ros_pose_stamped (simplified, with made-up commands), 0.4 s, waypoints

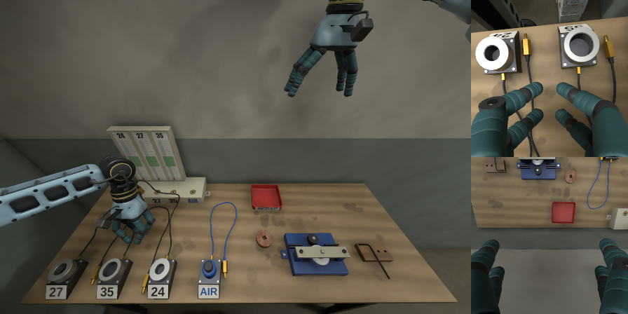R 532 -203 457, 0 0 -100, 0 100 0, 112, tips 19 -66 131, 19 66 131, -19 66 131, -19 -66 131. L 348 298 88, -36 -1 -93, 10 99 -5, 14, tips 19 15 131, 19 -15 131, -19 -15 131, -19 15 131. Base. Camera 138 0 582, 75 -1 -66, -1 -100 0
right_pose: {position: {x: 0.5321, y: -0.2033, z: 0.4571}, orientation: {x: 0.000, y: -1.000, z: 0.001, w: 0.001}}
right_gripper: {position: 0.1117}
right_thumb: {thumb_x: 0.0186, thumb_y: -0.0658, thumb_z: 0.1312}
right_index: {index_x: 0.0186, index_y: 0.0657, index_z: 0.1312}
right_middle: {middle_x: -0.0186, middle_y: 0.0657, middle_z: 0.1312}
right_ring: {ring_x: -0.0186, ring_y: -0.0657, ring_z: 0.1312}
left_pose: {position: {x: 0.3477, y: 0.2979, z: 0.0882}, orientation: {x: -0.052, y: -0.981, z: 0.014, w: 0.184}}
left_gripper: {position: 0.0145}
left_thumb: {thumb_x: 0.0186, thumb_y: 0.0154, thumb_z: 0.1311}
left_index: {index_x: 0.0186, index_y: -0.0153, index_z: 0.1313}
left_middle: {middle_x: -0.0186, middle_y: -0.0152, middle_z: 0.1314}
left_ring: {ring_x: -0.0186, ring_y: 0.0152, ring_z: 0.1311}
base: {forward: 0.0000, left: 0.0000, turn_left: 0.000}

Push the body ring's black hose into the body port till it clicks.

right_pose: {position: {x: 0.5324, y: -0.2035, z: 0.4566}, orientation: {x: 0.000, y: -1.000, z: 0.000, w: 0.000}}
left_pose: {position: {x: 0.3005, y: 0.2621, z: 0.0721}, orientation: {x: -0.009, y: -0.940, z: 0.004, w: 0.340}}
left_gripper: {position: 0.0151}
left_thumb: {thumb_x: 0.0186, thumb_y: 0.0159, thumb_z: 0.1313}
left_index: {index_x: 0.0186, index_y: -0.0158, index_z: 0.1316}
left_middle: {middle_x: -0.0186, middle_y: -0.0151, middle_z: 0.1314}
left_ring: {ring_x: -0.0186, ring_y: 0.0151, ring_z: 0.1311}
base: {forward: -0.0003, left: 0.0003, turn_left: 0.000}
